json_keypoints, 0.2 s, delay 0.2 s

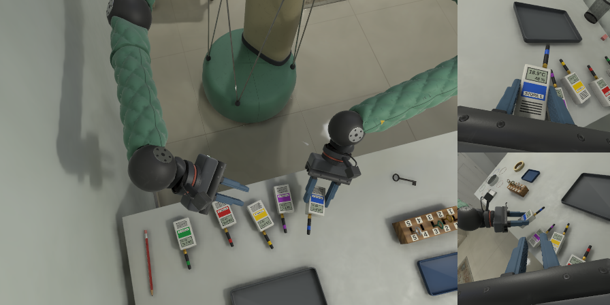R 725 492 236, -42 69 -59, 91 30 -30, 22. L 574 643 80, 71 28 -65, 47 -87 15, 44. Camera 845 560 923, -25 -21 -95, -65 76 0
{"right": {"points": [775.5, 409.6, 306.7, 705.8, 485.9, 242.2, 743.6, 498.4, 229.6]}, "left": {"points": [489.2, 609.3, 157.7, 589.4, 614.6, 84.5, 558.9, 670.4, 75.1]}}

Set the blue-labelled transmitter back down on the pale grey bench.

{"right": {"points": [775.5, 409.3, 306.3, 705.8, 485.6, 241.9, 743.6, 498.1, 229.3]}, "left": {"points": [480.4, 594.7, 135.0, 559.2, 622.6, 44.7, 524.9, 664.7, 44.1]}}
